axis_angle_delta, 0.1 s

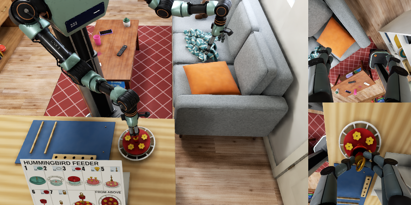R 593 -180 171, 0 -1 -100, 78 -62 1, 17, tips 0 -17 144, 12 16 145, -12 16 145. L 597 485 277, 0 0 -100, 0 -100 0, 126, tips 0 75 145, 12 -74 147, -12 -74 147. Base. Camera 1045 -492 1111, -42 43 -80, 74 67 -3

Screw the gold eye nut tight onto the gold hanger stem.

right position: 0.1 0.2 -0.6; rotation: 0.01 0.02 -1.00 14.0; gripper: 0.2; thumb: 0.0 2.4 -1.2; index: 0.0 -1.8 -0.7; middle: 0.0 -1.7 -0.6
left position: 0.1 0.0 -0.1; rotation: 0.12 0.41 0.90 0.1
base: 0.0 0.0 0.0
